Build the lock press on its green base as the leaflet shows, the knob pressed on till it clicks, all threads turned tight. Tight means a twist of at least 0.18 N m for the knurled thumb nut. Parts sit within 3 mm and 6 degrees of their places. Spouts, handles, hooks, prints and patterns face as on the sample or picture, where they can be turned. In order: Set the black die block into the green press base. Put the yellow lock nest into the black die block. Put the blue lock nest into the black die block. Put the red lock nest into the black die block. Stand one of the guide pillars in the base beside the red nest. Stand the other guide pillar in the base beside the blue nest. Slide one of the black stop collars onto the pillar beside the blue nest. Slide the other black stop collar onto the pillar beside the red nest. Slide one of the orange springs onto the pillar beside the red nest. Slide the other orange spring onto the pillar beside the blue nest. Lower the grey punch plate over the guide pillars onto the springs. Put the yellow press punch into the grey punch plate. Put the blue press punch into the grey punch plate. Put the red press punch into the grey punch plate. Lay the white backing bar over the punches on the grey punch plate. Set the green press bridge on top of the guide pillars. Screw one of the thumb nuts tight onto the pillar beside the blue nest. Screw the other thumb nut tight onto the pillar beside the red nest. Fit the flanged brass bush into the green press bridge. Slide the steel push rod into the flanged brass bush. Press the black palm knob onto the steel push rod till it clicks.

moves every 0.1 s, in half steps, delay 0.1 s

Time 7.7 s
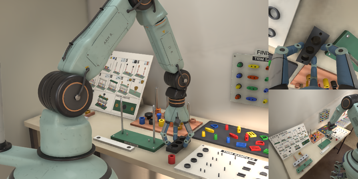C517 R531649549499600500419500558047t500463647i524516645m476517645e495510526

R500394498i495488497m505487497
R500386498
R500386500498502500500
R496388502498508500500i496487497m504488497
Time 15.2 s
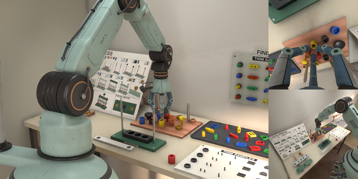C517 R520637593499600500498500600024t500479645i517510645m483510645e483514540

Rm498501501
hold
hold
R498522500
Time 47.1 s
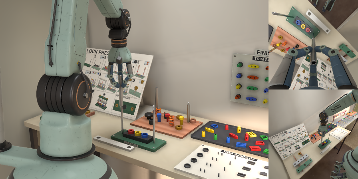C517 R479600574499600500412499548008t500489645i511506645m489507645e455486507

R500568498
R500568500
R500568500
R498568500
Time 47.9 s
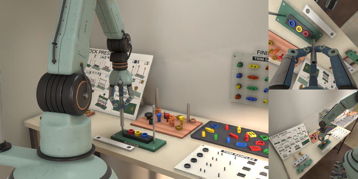C517 R479622573499600500412499548008t500489645i511506645m490507645e460492520

R498554502
R498544502
R500534500
R500524500
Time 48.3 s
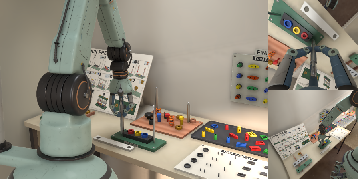C517 R479629573499600500412500548008t500489645i511505645m490507645e462495526

hold
hold
R498512500t500515492i481489488m519489488
R498504500t500499500i499500500m501500500
R500504500t500498500i501501500m499501500
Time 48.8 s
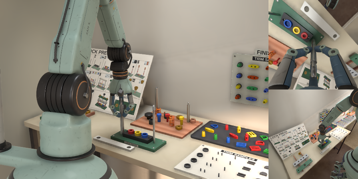C517 R479629573499600500412499548009t500488645i511506645m489507645e462495526

R500500500t500497500i502502500m498502500
R500476500
R500448500
R500418500
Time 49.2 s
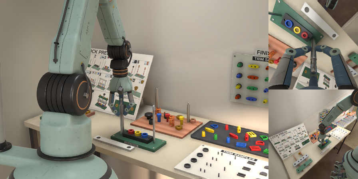C517 R479626573499600500412500548015t500485645i514508645m487509645e461494524

R504404504
R519416526502502502500t500499500i501500500m499500500
R539440550502504504500t500497501i502501501m498500501
R553470572503506506500t500497501m497500501
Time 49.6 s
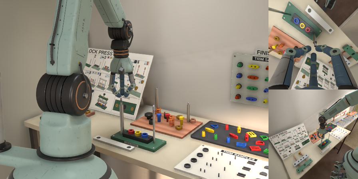C517 R482607577498600501413498549016t500484645i514508645m487509645e458489514

R560494585505506507500t500497501i502501501m497501501
R563508587505506507500i501501501
R562508585505506507500
R562508583505508507500i501501500
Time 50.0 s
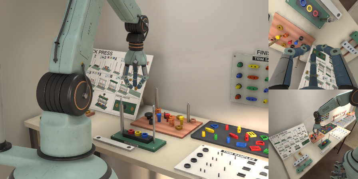C517 R495606595493600504415492553021t500481646i516509647m484509646e465495525

R564508585505508507500
R561510587505506507500
R560512585505506507500
R555520586505506507500
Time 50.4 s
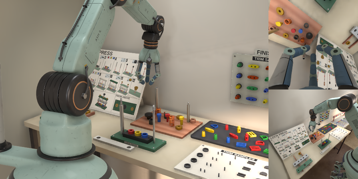C517 R506607611488599507418487556022t500481646i517509646m484510646e475508538

R548526583506504505500
R535530568
R521528548504502500500
R507516525
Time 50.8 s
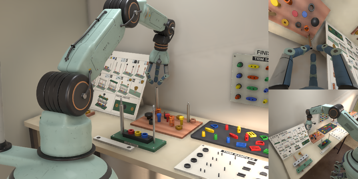C517 R517613630485598509421482558022t500481646i517510646m484510646e484527550

hold
hold
R500500500
R502506500
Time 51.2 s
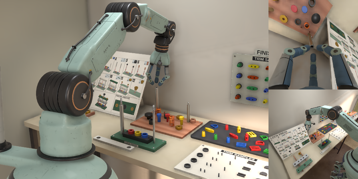C517 R518614632485598511421481558022t500481646i517510646m484510646e485531552

R502530500
R502556500498502498500
R502566502
R500562500
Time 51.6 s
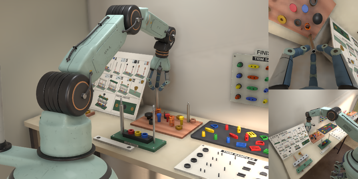C517 R518622632485598510421482559022t500481646i517510646m484510646e486534553

R500540500
hold
hold
hold
Rt500505500i496498500m504498500
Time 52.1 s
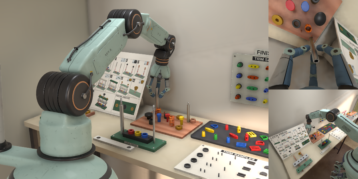C517 R518629632486598510421482559022t500481646i517510646m484510646e486537555

hold
Rt500505500i496498500m504498500
Rt500505500i496498500m504497500
Rt500505500i496497500m504497500
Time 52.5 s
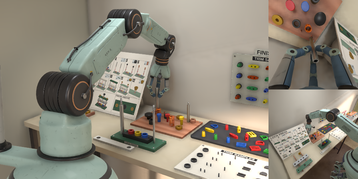C517 R518629632486598510421482559014t500486647i514508647m487508647e486537555

Rt500502499i497498498m503498498
Rt500506496i490494494m509495494
Rt500511493i485491490m515491490
Rt500512493i484491490m516491490
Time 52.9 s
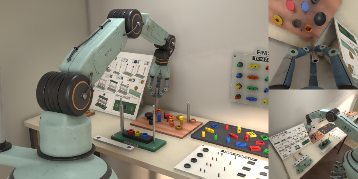C517 R518629632486598510421483559011t500488646i512507646m488507646e486537555

hold
hold
R500474498
R499448492
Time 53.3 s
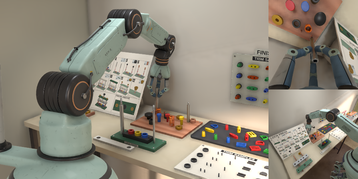C517 R518629632486598510421483559010t500488646i512507646m489507646e486537555

R491434467
R484432440
R484438422
R489444412
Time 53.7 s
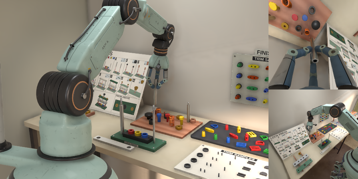C517 R516615623486598511421482559010t500488646i512507646m489507646e484524549

R491452409498502500500
R492456407
R494458407496502500500
R494456403496502500500
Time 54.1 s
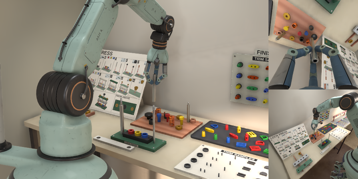C517 R514605603487599511422483560010t500488646i512507646m489507646e478507534

R494458407496502500500
R494458407498504500500
R494456405498504500500
R494456405496502500500
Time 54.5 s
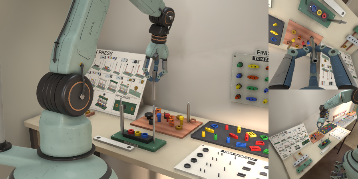C517 R513595583488599510423484562010t500488646i512507646m489507646e472494519

R496458405496502500500
R496458407496502500500
R493460409496502500500
R493468413496502500500
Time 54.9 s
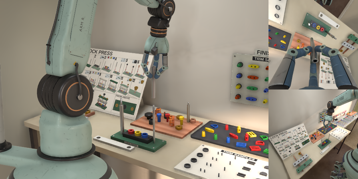C517 R511586562489599509424486564010t500488646i512507646m489507646e463487505

R496498437
R499524468
R501524490
hold
